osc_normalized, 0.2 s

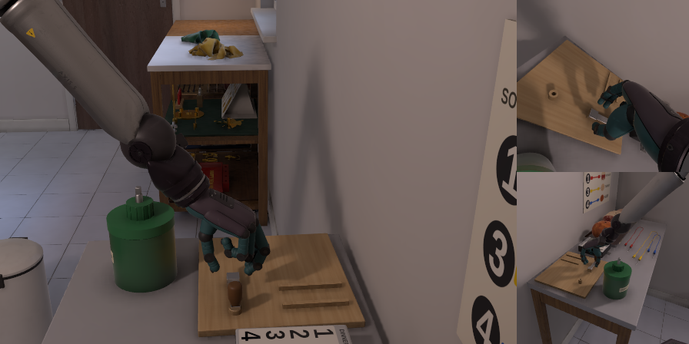R 636 -4 54, 0 1 -100, 99 -12 0, 38, tips 15 19 124, 24 72 126, 7 72 126, -10 40 66, -21 39 60. Camera 573 -767 515, 12 92 -37, 99 -13 0

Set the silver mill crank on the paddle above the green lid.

[-0.004, -0.001, -0.089, 0.000, 0.000, 0.000, 0.34, 0.000, 0.010, 0.000, 0.000, -0.007, 0.000, 0.000, 0.000, 0.000, 0.000, 0.000, 0.000, 0.000, 0.000, 0.000]
